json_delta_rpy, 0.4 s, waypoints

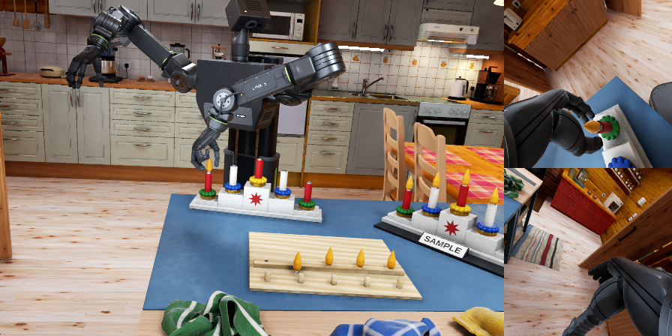R 494 -283 336, 0 0 -100, 100 0 0, 81, tips 13 -10 103, 18 89 104, 3 90 105, -11 90 102, -24 88 86. L 408 94 131, -16 24 -96, -50 82 29, 29, tips 13 -18 105, 20 -60 105, 6 -60 105, -9 -34 55, -18 -33 49. Base. Camera 1519 724 480, -88 -39 -26, -42 91 7

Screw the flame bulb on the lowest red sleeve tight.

{"right": {"position": {"x": 0.0, "y": -0.5, "z": -0.3}, "rotation": {"roll": 0.0, "pitch": -0.1, "yaw": 0.0}}, "left": {"position": {"x": 2.0, "y": 1.5, "z": 0.0}, "rotation": {"roll": 4.7, "pitch": 1.8, "yaw": 62.9}, "thumb": {"thumb_x": -0.2, "thumb_y": 0.0, "thumb_z": 0.0}, "index": {"index_x": -0.1, "index_y": 0.2, "index_z": 0.0}, "middle": {"middle_x": 0.0, "middle_y": -0.1, "middle_z": 0.0}, "ring": {"ring_x": -0.1, "ring_y": 0.1, "ring_z": 0.3}, "little": {"little_x": 0.0, "little_y": 0.0, "little_z": 1.0}}}
